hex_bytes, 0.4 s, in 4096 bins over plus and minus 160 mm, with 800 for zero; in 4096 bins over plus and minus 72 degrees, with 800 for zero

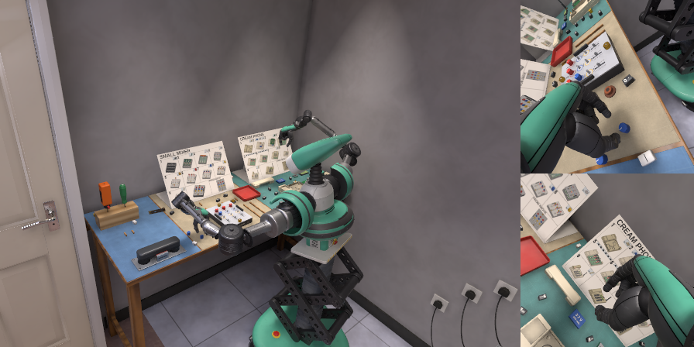R 211 774 1935, -3 100 0, -88 -2 47, 13, tips 15 28 124, 15 67 126, 7 44 74, -10 40 66, -21 39 59. L -198 1012 1366, 0 100 0, -66 0 -75, 15, tips 15 -25 125, 15 -68 125, 6 -44 74, -10 -40 66, -22 -39 60. Base. Camera 1065, 4 45 89, 100 -8 0

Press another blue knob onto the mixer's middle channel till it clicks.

800800800800800800DDE8008008008008008008008008008008008008008008008117FF85F7FF7F9827D63800800800800800800800800800800800800800800800800800800
